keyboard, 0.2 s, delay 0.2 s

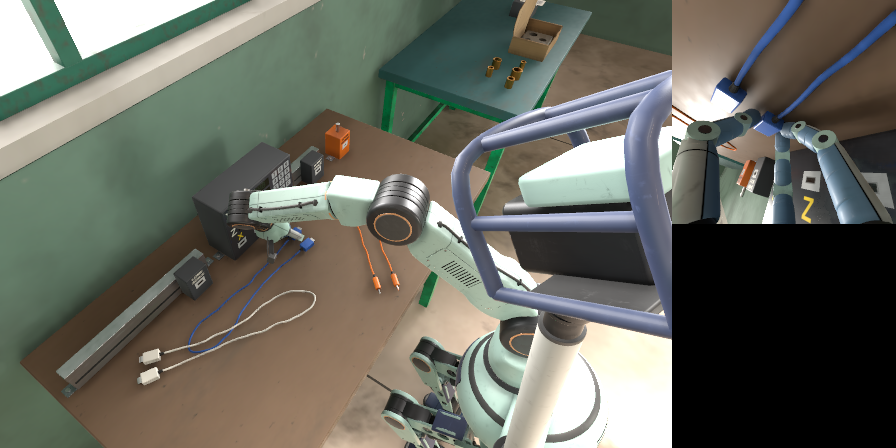R -130 870 724, 26 85 46, -88 1 48, 19, tips 0 -39 147, 4 2 146, -8 3 148. Base. Camera 885, 1 76 65, 100 -1 0

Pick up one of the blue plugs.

> x5 thumb 0 12 -5 index -16 -9 -14 middle 17 -9 -14
